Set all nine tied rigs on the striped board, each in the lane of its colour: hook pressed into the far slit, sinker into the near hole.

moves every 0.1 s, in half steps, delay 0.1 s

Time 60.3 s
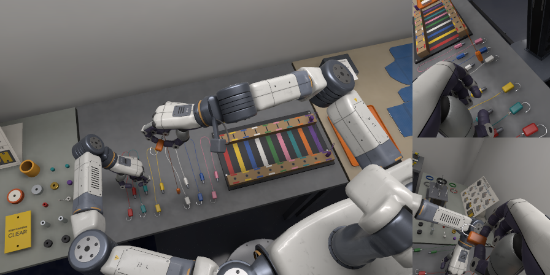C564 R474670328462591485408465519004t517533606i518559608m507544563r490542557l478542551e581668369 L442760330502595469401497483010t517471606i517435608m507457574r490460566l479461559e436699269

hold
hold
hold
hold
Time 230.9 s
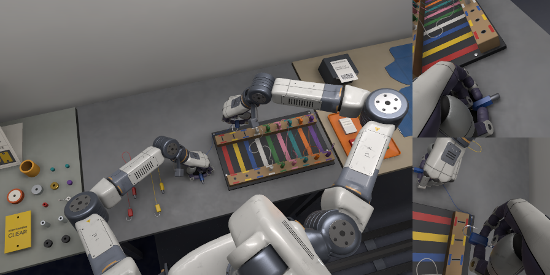C564 R530745384526596502405526517004t518533606i518560608m507544566r490542559l479541553e615674352 L497787348506595470404497472003t517467607i518440608m507457574r490460566l479461560e418724299

Lt500500499i500502499m500500499r500500499l500500499
Rt501500500i501496498r500500501l500500501 Lt501497498i501503498m500500497r500500497l500500497
Lt501495497i501504498
Lm500500497r500500497l501500497
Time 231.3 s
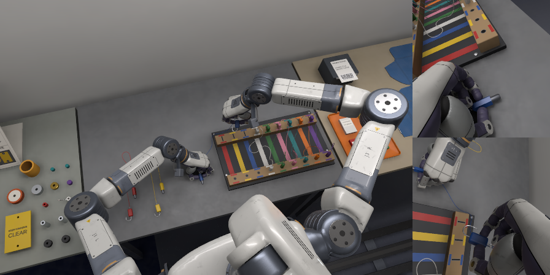C564 R530745384526596502405526517005t518532606i518560608m507544566r490542559l478541554e615674352 L497787348506595470404497472003t518467606i519442607m507457572r490460564l479461558e418724299

Lt500494498i500505498m500500497r500500497l501499497
Lm500500497r500500497
Li501506498m500500497r500500497l500500498
Lm500500497r500500497l500500498
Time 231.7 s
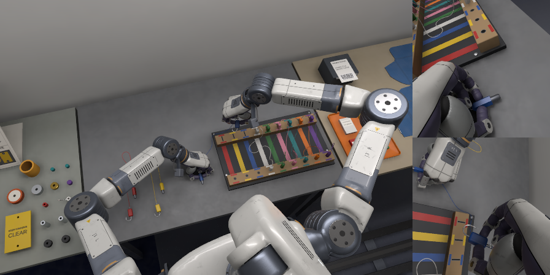C564 R530745384526596502405526517005t519532606i518559608m507545566r490542560l478541554e615674352 L497787348506595470404497472001t518466606i518442607m507457568r491460561l479460555e418724299

L500498500m500500497l500500498
L500494500
L500484500m500499498r499499498l500499499
Rt499501499 L502472500
